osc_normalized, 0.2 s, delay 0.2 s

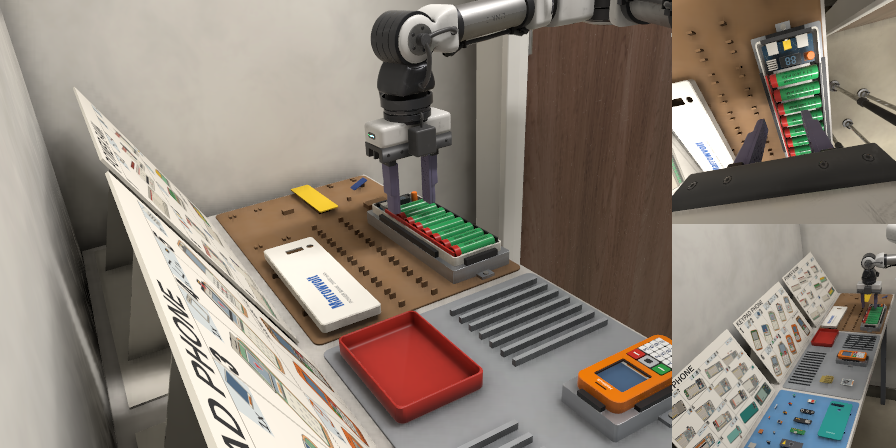R 581 -209 72, 0 1 -100, -91 -42 0, 48. Base. Camera 670 556 405, 3 -90 -43, -99 2 -10

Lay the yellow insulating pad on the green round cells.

[0.195, -0.252, -0.001, 0.001, -0.002, 0.007, 0.13, 0.000, 0.000, 0.000]
